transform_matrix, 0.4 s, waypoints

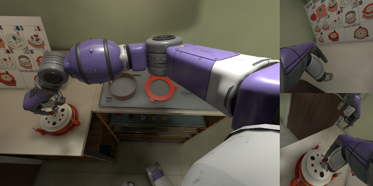R 452 168 81, 1 7 -100, 22 97 7, 3, tips 15 33 124, 16 57 125, 6 45 63, -10 43 56. L 510 365 132, 0 0 -100, -98 -18 0, 22, tips 15 -21 124, 15 -72 125, 6 -43 74, -10 -40 66. Base. Head -29 60. Camera 130 -33 533, 44 -25 -86, -49 -87 0
right matrix: -0.974 0.225 0.011 0.452 0.225 0.972 0.070 0.168 0.005 0.070 -0.997 0.081; gripper: 0.003; thumb: 0.015 0.033 0.124; index: 0.016 0.057 0.125; middle: 0.006 0.045 0.063; ring: -0.010 0.043 0.056
left matrix: 0.180 -0.984 -0.001 0.510 -0.984 -0.180 -0.002 0.365 0.002 0.001 -1.000 0.132; gripper: 0.022; thumb: 0.015 -0.021 0.124; index: 0.015 -0.072 0.125; middle: 0.006 -0.043 0.074; ring: -0.010 -0.040 0.066
base: 0.000 0.000 0.000
head: -0.510 1.041

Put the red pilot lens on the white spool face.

right matrix: -0.974 0.226 0.004 0.452 0.225 0.971 0.074 0.169 0.013 0.073 -0.997 0.066; gripper: 0.000; thumb: 0.016 0.043 0.121; index: 0.017 0.047 0.122
left matrix: 0.180 -0.984 -0.001 0.510 -0.984 -0.180 -0.002 0.365 0.001 0.002 -1.000 0.132; gripper: 0.021
head: -0.511 1.040
